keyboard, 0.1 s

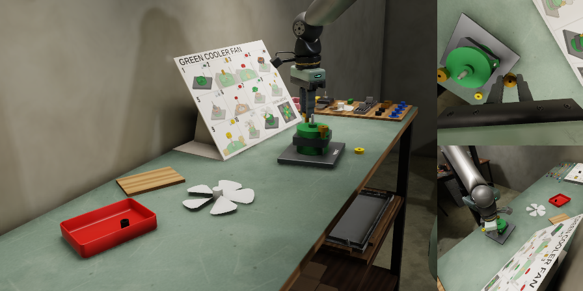R 221 306 1122, 0 100 1, -28 -1 96, 23. Base. Camera 404, -2 33 95, 100 7 0

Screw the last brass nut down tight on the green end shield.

> a4 r5 s8 q7 x23
